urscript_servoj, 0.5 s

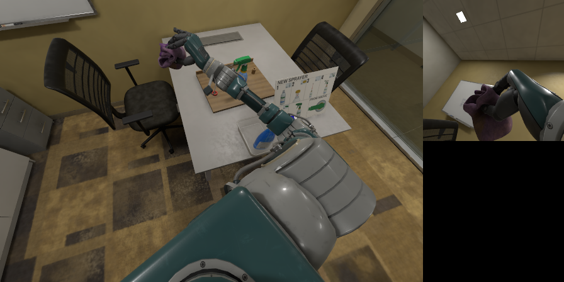R joints 11 47 -8 100 9 21 50, 615 -246 542, 84 51 -17, 19 1 98, 18, tips 23 16 124, 22 50 126, 6 49 127, -13 47 122, -28 87 110. Torso joints 901. Base. Head -37 62. Camera 106 -44 853, 37 -28 -88, -60 -80 0
servoj([0.1849, 0.8154, -0.1364, 1.7417, 0.1524, 0.3699, 0.8736])
rq_move(207)
set_thumb([0.023, 0.016, 0.124])
set_index([0.022, 0.050, 0.126])
set_middle([0.006, 0.049, 0.127])
set_ring([-0.013, 0.047, 0.122])
set_little([-0.028, 0.087, 0.110])
set_torso([0.901])
set_base([0.000, 0.000, 0.0000])
set_head([-0.6445, 1.0822])

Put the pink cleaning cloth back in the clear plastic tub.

servoj([-0.1480, 0.6631, 0.3940, 2.1400, 0.2403, -0.3646, 0.8779])
rq_move(246)
set_thumb([0.019, 0.051, 0.114])
set_index([0.018, 0.028, 0.115])
set_middle([0.005, 0.037, 0.120])
set_ring([-0.012, 0.047, 0.122])
set_little([-0.027, 0.088, 0.110])
set_base([0.000, 0.000, -0.0001])
set_head([-0.6433, 1.0819])
